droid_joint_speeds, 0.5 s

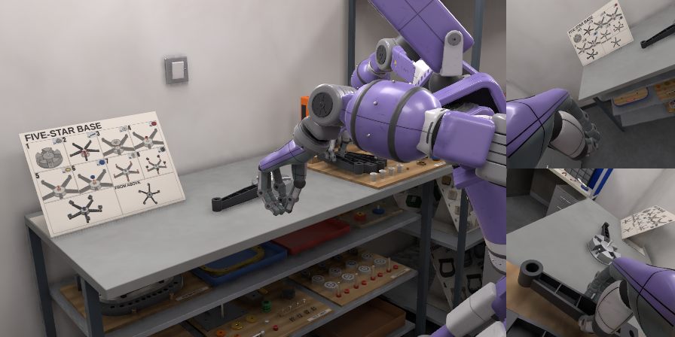R joints -23 127 -30 62 -143 -68 -128, 415 -561 63, 1 0 -100, 64 77 1, 24, tips 15 28 124, 23 67 125, 6 68 125, -10 40 60. L joints 92 107 -48 133 95 -61 19, 380 338 222, 0 0 -100, -97 24 0, 0, tips 14 -41 123, 22 -50 126, 4 -50 125, -13 -51 122. Torso joints 390. Base. Camera 151 1256 582, 29 -91 -29, -96 -29 -4

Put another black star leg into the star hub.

[0.35, 0.38, -0.01, 0.77, 0.14, 0.48, 0.09, 0.90, 0.000, 0.000, 0.000, 0.000, 0.000, 0.000, 0.000, 0.000, 0.000, 0.000, 0.003, -0.005, 0.00, 0.00, 0.00, 0.00, 0.00, 0.00, 0.00, 1.00, 0.000, 0.000, 0.000, 0.000, 0.000, 0.000, 0.000, 0.000, 0.000, 0.000, 0.000, 0.000, 0.000, 0.000, 0.000, 0.000]
